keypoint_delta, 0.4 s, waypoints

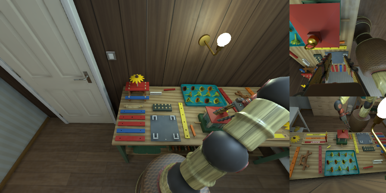R 531 677 418, -56 83 5, -4 3 -100, 44. Base. Camera 926, 0 74 67, 100 0 0

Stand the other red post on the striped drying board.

R380527604558525507559530508 B500500500
